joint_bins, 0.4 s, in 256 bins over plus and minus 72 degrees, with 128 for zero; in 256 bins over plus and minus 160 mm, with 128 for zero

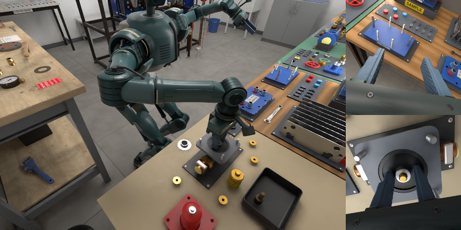R joints 108 61 -109 92 -81 86 50, 483 -356 880, 1 1 -100, -35 -94 -1, 31. L joints 122 93 -99 128 -111 64 40, 464 381 1047, 84 0 -55, 0 -100 -1, 60. Torso joints 282. Base. Camera 503 -777 1354, -31 67 -67, 90 43 1

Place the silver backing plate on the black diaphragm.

138 136 133 140 132 141 143 95 128 128 128 128 128 128 128 140 128 128 128 128
